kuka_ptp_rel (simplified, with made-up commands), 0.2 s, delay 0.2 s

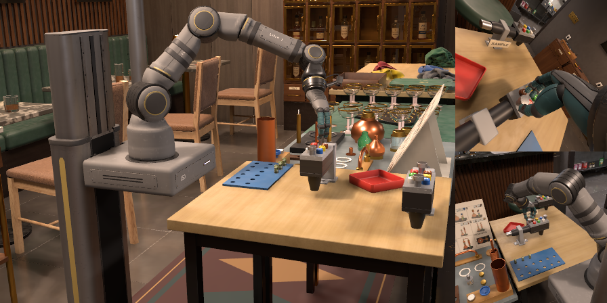R joints -51 35 -33 85 -21 66 99, 518 116 146, 0 0 -100, 38 -92 0, 26, tips 13 20 105, 20 58 105, 5 58 105. Torso joints 519. Base. Camera 857 -1341 488, -38 89 -25, 92 38 -3

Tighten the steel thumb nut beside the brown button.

PTP_REL {A1 10.21, A2 -5.78, A3 7.14, A4 6.07, A5 6.17, A6 -13.82, A7 -27.49}
